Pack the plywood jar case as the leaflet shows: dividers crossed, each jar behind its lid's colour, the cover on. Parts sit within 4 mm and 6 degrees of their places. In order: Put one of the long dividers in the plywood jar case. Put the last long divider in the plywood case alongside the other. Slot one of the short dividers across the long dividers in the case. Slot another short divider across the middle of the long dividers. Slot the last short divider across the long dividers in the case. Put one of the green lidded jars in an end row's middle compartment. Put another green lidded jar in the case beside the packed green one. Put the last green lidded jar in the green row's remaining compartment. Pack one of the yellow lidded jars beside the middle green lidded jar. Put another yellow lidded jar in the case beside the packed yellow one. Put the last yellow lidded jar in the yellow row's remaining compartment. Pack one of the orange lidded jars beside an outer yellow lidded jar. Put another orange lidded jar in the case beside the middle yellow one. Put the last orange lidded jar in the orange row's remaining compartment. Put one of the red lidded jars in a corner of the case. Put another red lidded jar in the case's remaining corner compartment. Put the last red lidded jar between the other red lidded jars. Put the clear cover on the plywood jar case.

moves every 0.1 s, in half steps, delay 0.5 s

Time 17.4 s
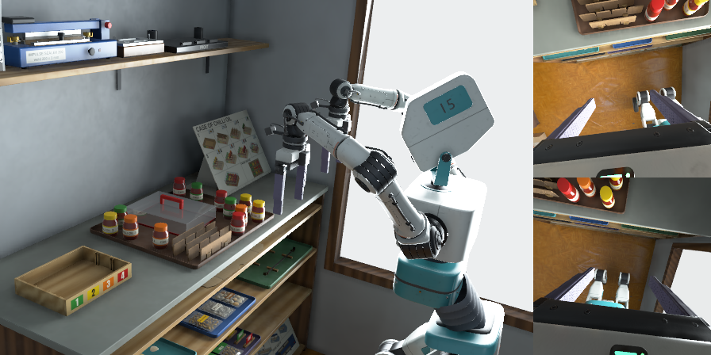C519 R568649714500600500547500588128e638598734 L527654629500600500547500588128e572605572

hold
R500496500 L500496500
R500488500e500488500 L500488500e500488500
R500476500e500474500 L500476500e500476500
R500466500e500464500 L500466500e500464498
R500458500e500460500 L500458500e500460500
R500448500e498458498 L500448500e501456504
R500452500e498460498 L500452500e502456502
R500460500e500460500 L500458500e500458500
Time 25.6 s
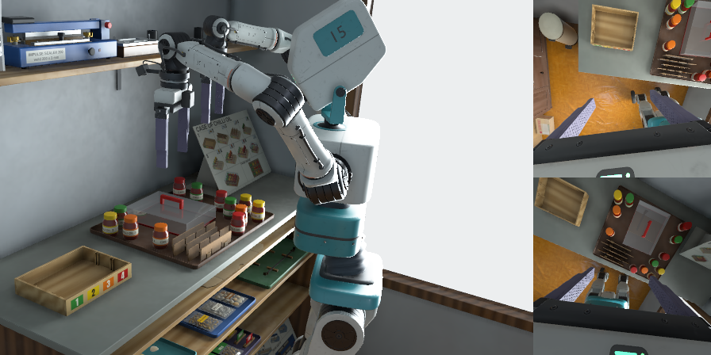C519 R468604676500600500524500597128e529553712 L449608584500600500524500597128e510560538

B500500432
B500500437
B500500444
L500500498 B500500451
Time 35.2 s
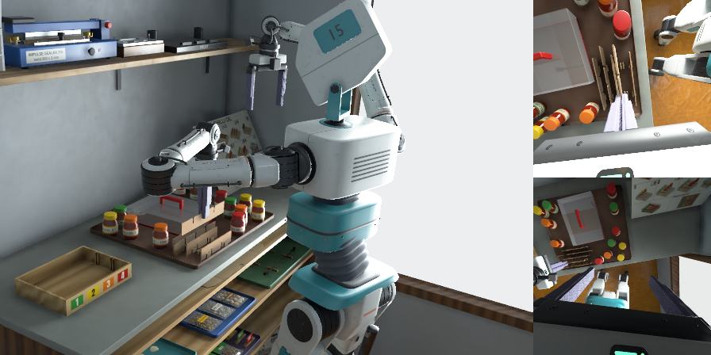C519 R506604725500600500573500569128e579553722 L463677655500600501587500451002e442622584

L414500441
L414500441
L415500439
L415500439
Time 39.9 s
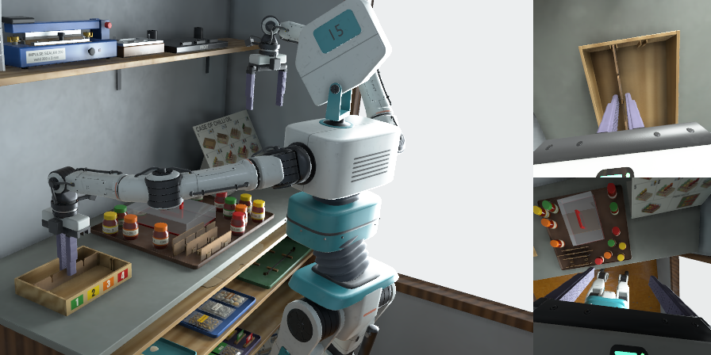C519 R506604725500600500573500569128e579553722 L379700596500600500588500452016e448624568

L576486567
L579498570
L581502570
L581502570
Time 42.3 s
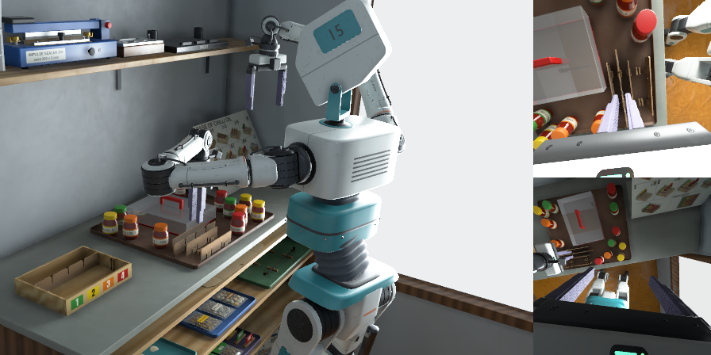C519 R506604725500600500573500569128e579553722 L458688666499600499588500452016e440626593

L498528500
L498538500
L500540500
L500532500
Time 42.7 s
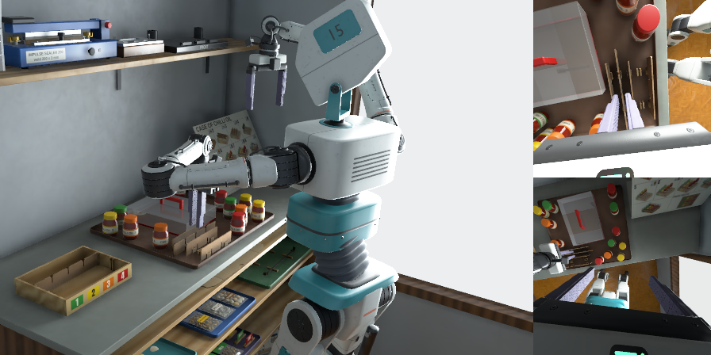C519 R506604725500600500573500569128e579553722 L458691666500600500588500452016e441627593

L500522500
hold
hold
L500500500500500500484
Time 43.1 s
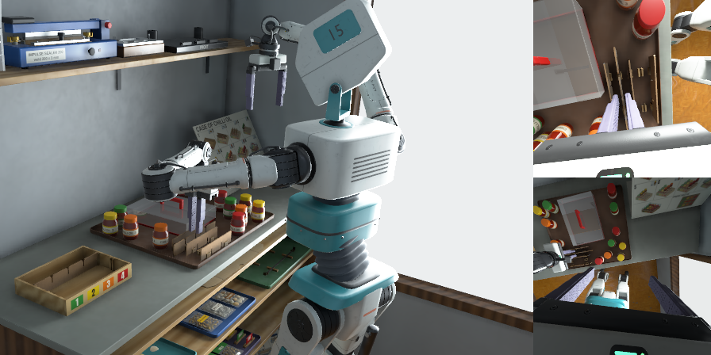C519 R506604725500600500573500569128e579553722 L458696666500600500587500451016e441629593

hold
hold
hold
hold
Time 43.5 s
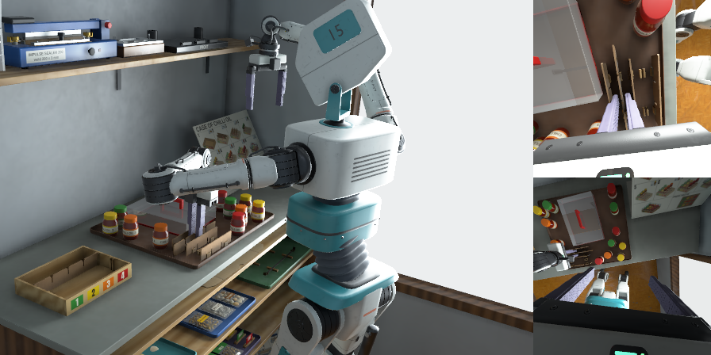C519 R506604725500600500573500569128e579553722 L458701666500600500587500451016e441631593

hold
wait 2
L500478500
L500452500
L498424500
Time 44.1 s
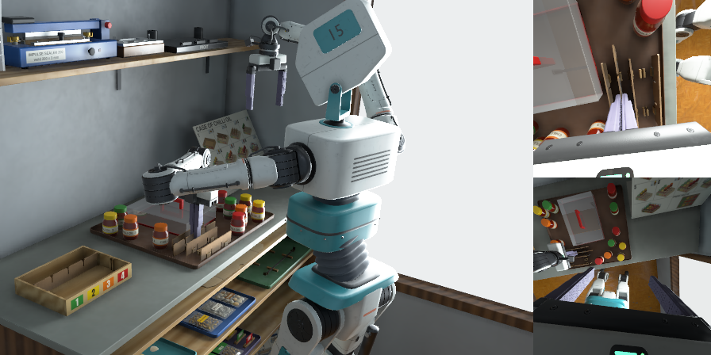C519 R506604725500600500573500569128e579553722 L458701666500600500587500451002e441631593

L495410493
L479416475e498460471
L461432453
L444460435
L434486425
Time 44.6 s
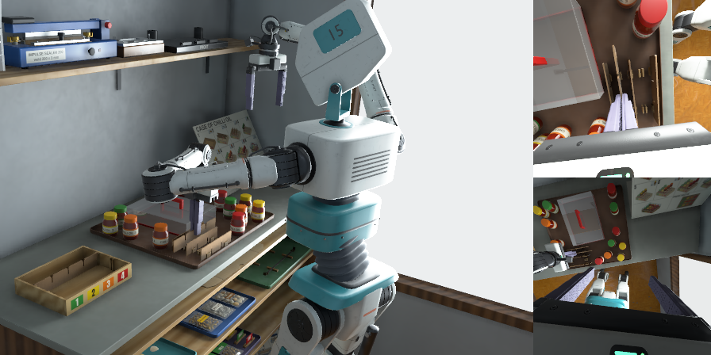C519 R506604725500600500573500569128e579553722 L458696666500600500587500451002e441630593

L431500422
L431502422500500500500
L431500420
L431500420
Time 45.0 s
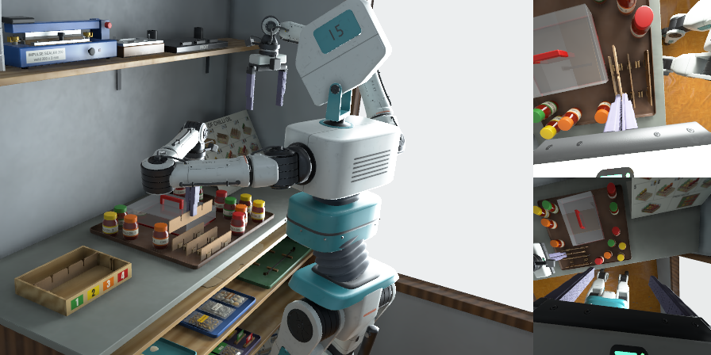C519 R506604725500600500573500569128e579553722 L453679661500600500587500451002e441622587

L431500420500498502500
L431500422
L431500422
L431500420
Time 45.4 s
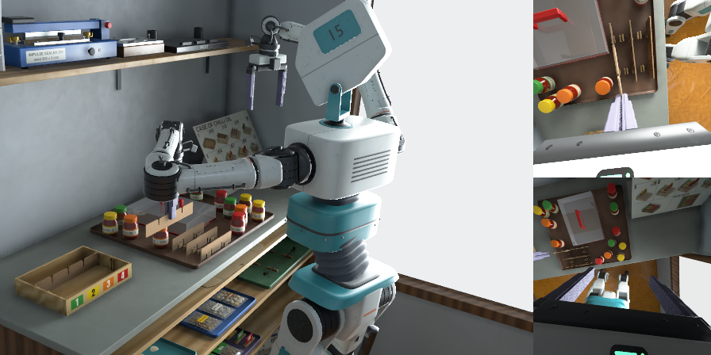C519 R506604725500600500573500569128e579553722 L438677644501600500587500451002e447620570

L431500420
L431500422
L431500422
L431500422
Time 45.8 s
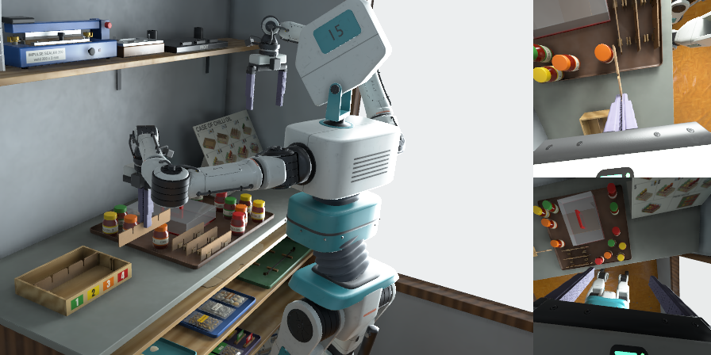C519 R506604725500600500573500569128e579553722 L423677626500600501588500452002e453618558

L434506425498498502500
L442514435
L460530455
L477542475
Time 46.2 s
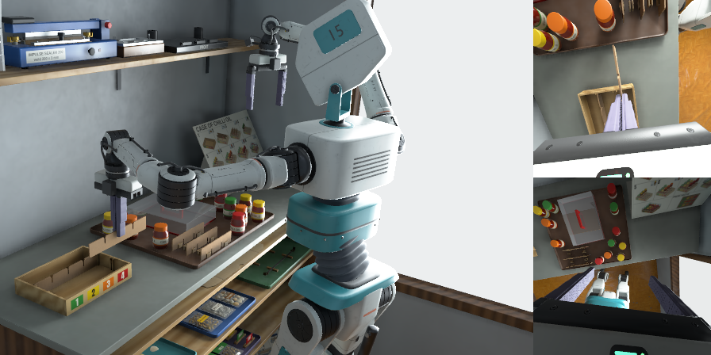C519 R506604725500600500573500569128e579553721 L408677609501600501588500452002e457616552

L489544492
L498538500
L500522500
hold
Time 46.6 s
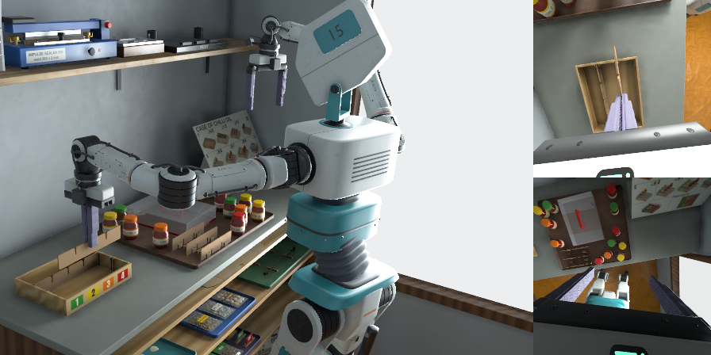C519 R506604725500600500573500569128e580553721 L394678593501600500588499452002e457617553

L502500500
hold
hold
L500502500
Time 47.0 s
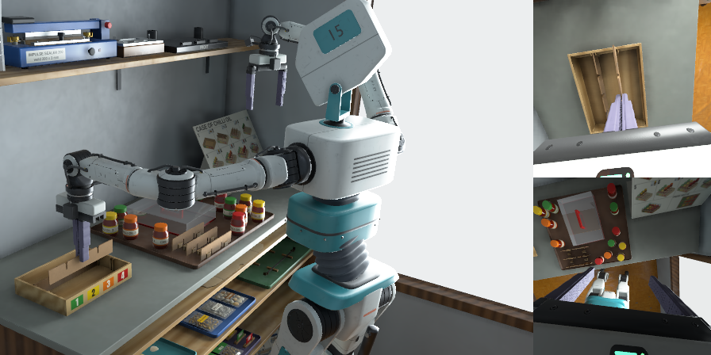C519 R506604725500600500573500569128e579553721 L391687589500600499588500452002e457617553

L500506500
L500512500
L500520500
L500524500
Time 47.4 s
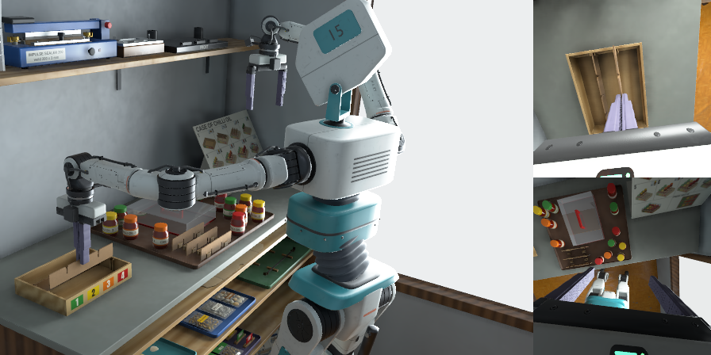C519 R506604725500600500573500569128e579553721 L391688589500600500588500452002e457617553

L498526500
L498528500
L500532500
L500530500
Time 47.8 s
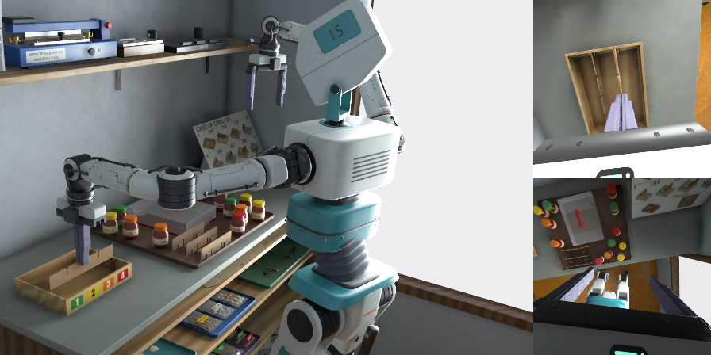C519 R506604725500600500573500569128e579553721 L391689589500600500588500452002e457617553

L500526500
L500516500
hold
hold
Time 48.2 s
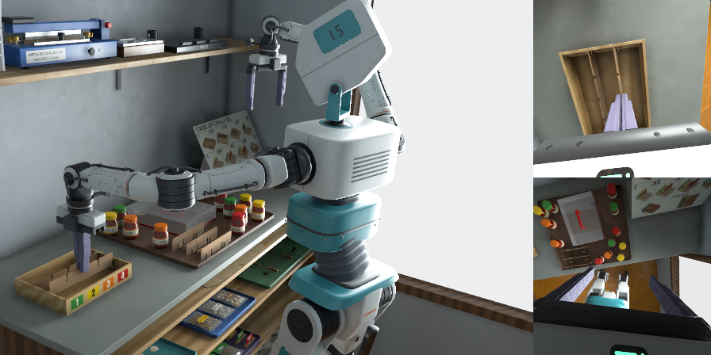C519 R506604725500600500573500569128e579553721 L391695589500600500588500452002e456618554

hold
L500500500500500500514
hold
hold
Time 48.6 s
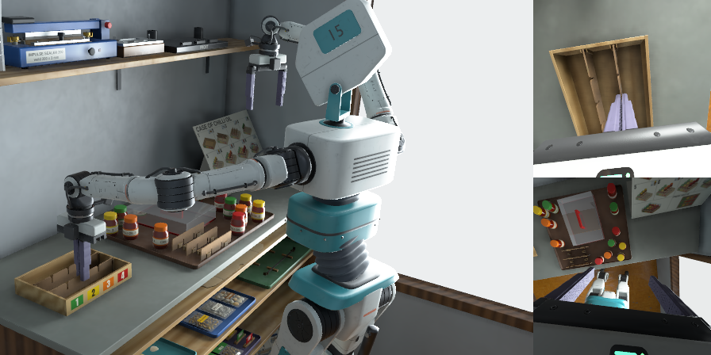C519 R506604725500600500573500569128e579553721 L391701589500600500588500452002e456619554

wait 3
L500488502
L500466502
L504438503
L509416506
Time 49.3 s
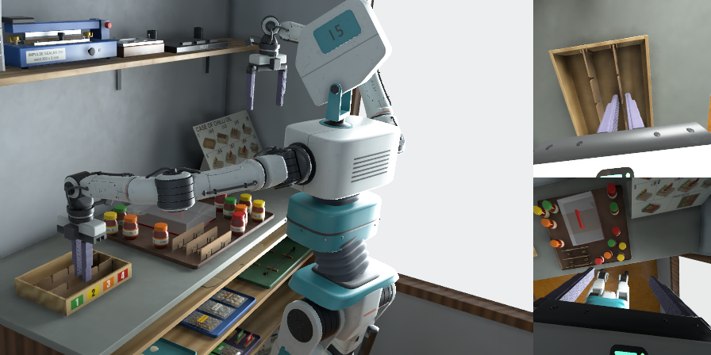C519 R506604725500600500573500569128e579553721 L391701589500600500588500452016e456619554

L526418520
L553442542
L572468556
L581488562
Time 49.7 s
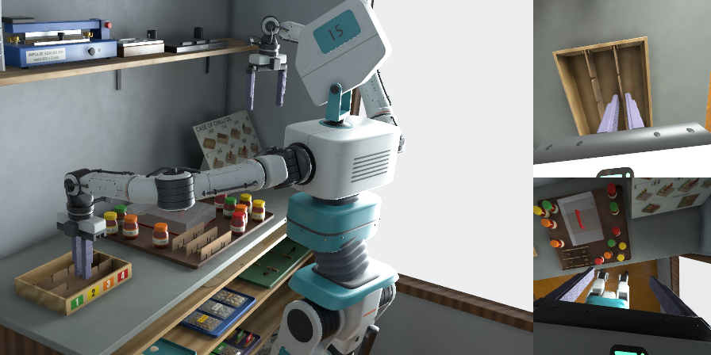C519 R506604725500600500573500569128e579553721 L391697589500600500588500452016e456619554

L584498567
L586502567
L586502567
L584502569
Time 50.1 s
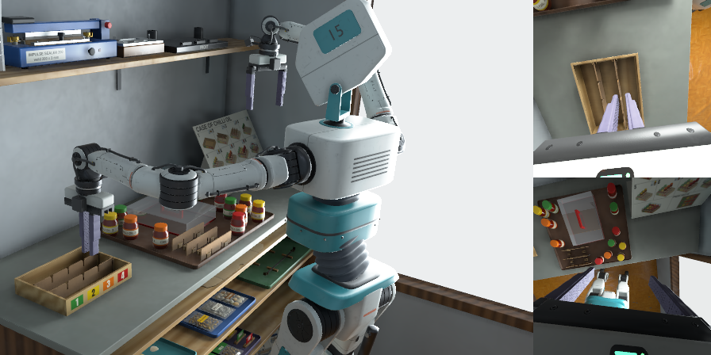C519 R506604725500600500573500569128e579553721 L397681594499600500588500452016e459616551

L584502569
L586502567
L586502567502502498500
Re500498500 L584502567e469508539
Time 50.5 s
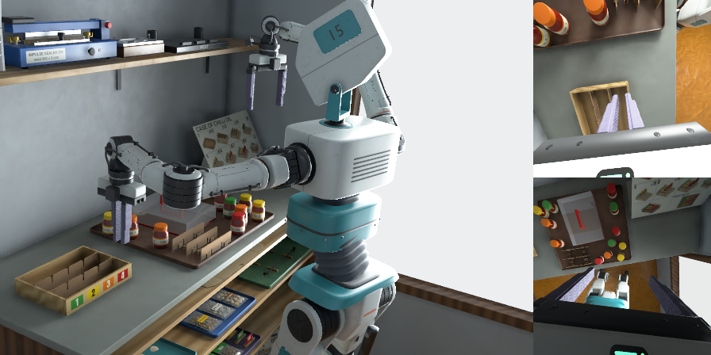C519 R506604725500600500573500569128e579553721 L415680608499600499588501452016e461615549

L584502567
L584498569500500498500
L586502567
L584500567
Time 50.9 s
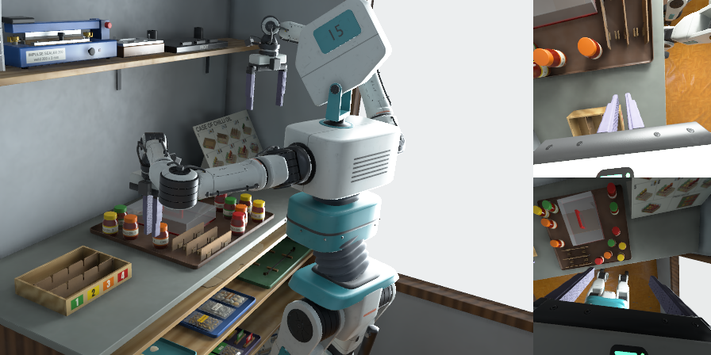C519 R506604725500600500573500569128e579553721 L431680621499600499588500453016e458616552

L583504564
L577508561
L563520550
L542536533
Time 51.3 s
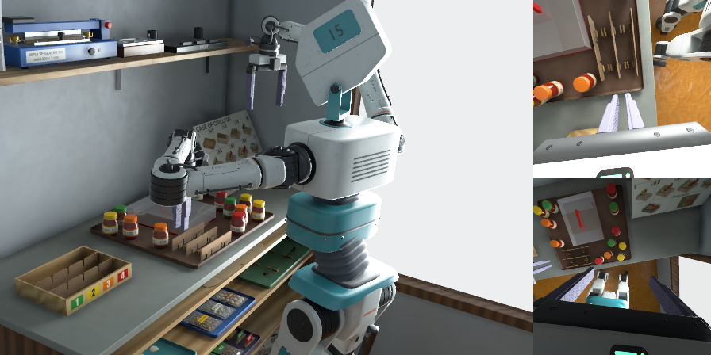C519 R506604725500600500573500569128e579553721 L452680637499600500588501452016e450619563

L521544517
L509544506
L502532500
L500514500
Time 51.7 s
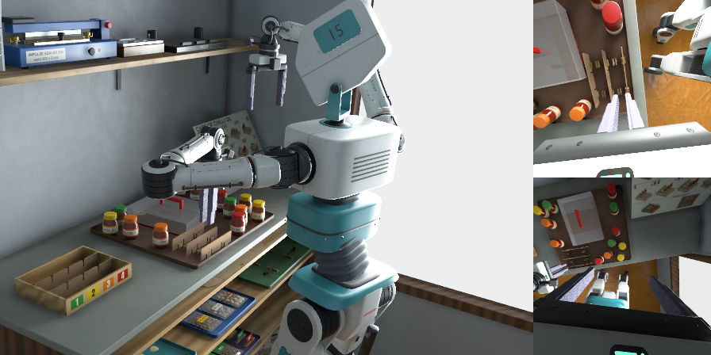C519 R506604725500600500573500569128e579553721 L470681651499600500588501452016e442623583

hold
hold
L498512500500502500500
L498528500500504500500
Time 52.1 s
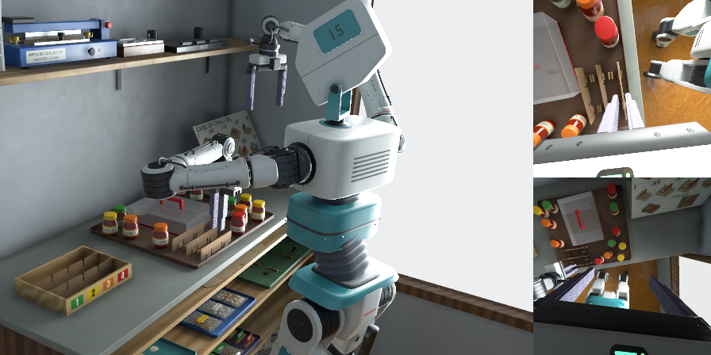C519 R506604725500600500573500569128e579553721 L476689656500600500588500452016e441627590

L498538500e501508494
L498540500e502508498
L500532500
L502522500
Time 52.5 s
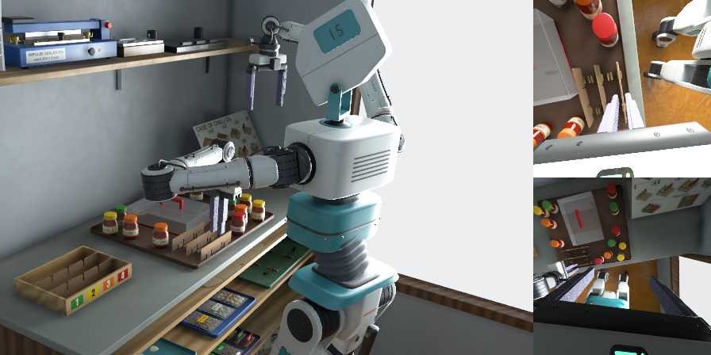C519 R506604725500600500573500569128e579553721 L476691656500600500588500452016e441628590

L500510500
hold
hold
L500500500500500500484
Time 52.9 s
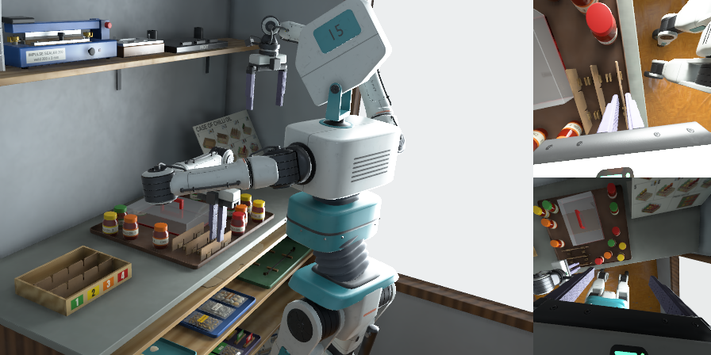C519 R506604725500600500573500569128e579553721 L475698656500600500587500450016e442630589

hold
hold
hold
hold
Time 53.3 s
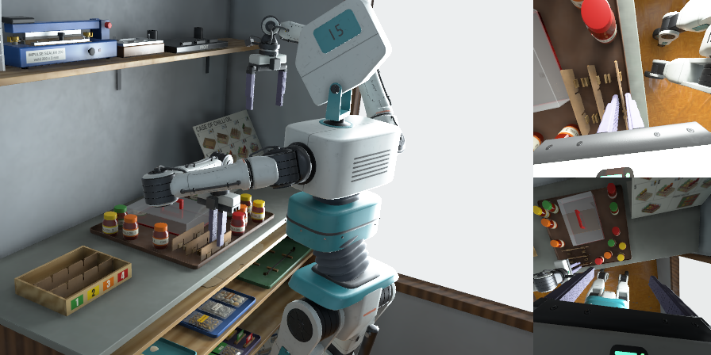C519 R506604725500600500573500569128e580553721 L475701656500600500587500450016e442631589

hold
L500476500
L498450500
L498424500
L493408494500498500500
L472414478500486500500
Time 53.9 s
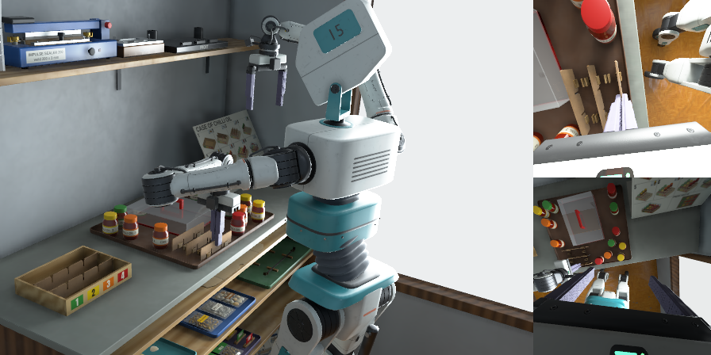C519 R506604725500600500573500569128e580553721 L475701656500600500587500450002e442631589

L449434459500474498500
L432464447500468498500
L423490441500464498500
L421500438500462500500
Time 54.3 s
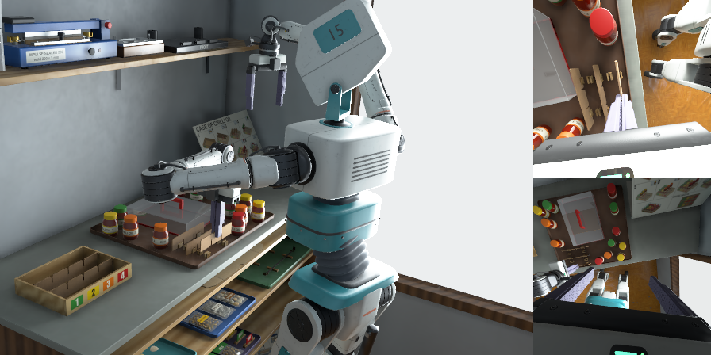C519 R506604725500600500573500569128e580553721 L475694656500600500587500450002e441628589

L419500440500462500500
L419500440500464502500
L421502438502464502500
L421500438502462502500
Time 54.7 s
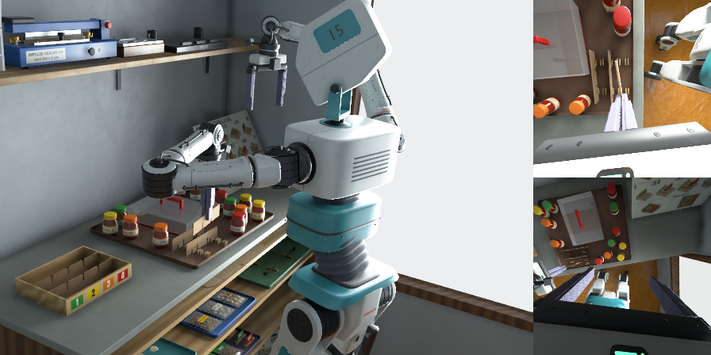C519 R506604725500600500573500569128e580553722 L465677648500600501594500465002e444621576

L419500438502462500500
L419500440500462500500
L419500440500462502500
L421500440502464502500
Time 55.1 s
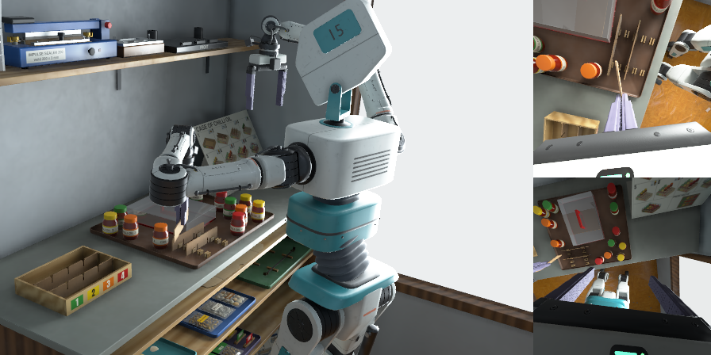C519 R506604725500600500573500569128e580553722 L448677635501600502600499493002e452618559

L421500438502464502500
L419500440500462502500
L419500440500462502500
L419500440500464502500
